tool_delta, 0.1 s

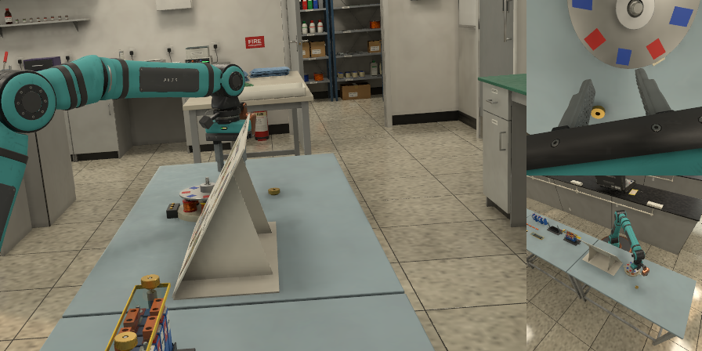R -111 385 1743, 0 100 0, -92 0 39, 52. Base. Camera 488, -2 23 97, 100 8 0

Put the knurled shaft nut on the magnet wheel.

R453473512500500476500
